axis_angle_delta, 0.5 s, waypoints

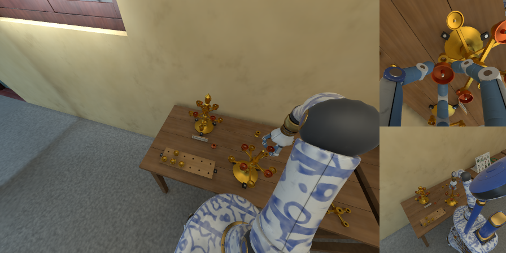R 506 -35 220, 0 0 -100, -63 78 0, 32, tips 0 -23 146, 21 12 146, -21 12 146. Base. Camera 9 185 829, 57 28 -78, 44 -90 0

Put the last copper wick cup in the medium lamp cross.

position: 0.0 0.0 -0.3; rotation: 0.22 -0.18 0.96 0.7; gripper: 1.7; thumb: 0.0 0.9 -0.3; index: -1.2 -0.6 -0.5; middle: 1.2 -0.7 -0.5
base: 0.0 0.1 0.0
